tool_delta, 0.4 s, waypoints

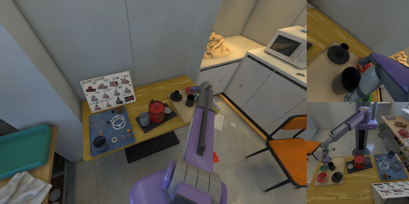R 352 820 795, 0 100 0, -23 0 97, 93, tips 15 -8 122, 24 102 120, 6 103 123, -8 31 78, -18 32 70. Base. Head -20 49. Camera 1672, 0 75 66, 100 0 0

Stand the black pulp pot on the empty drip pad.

R499499535t500500500i500500500m500500500r500500499l500500500 B500500500
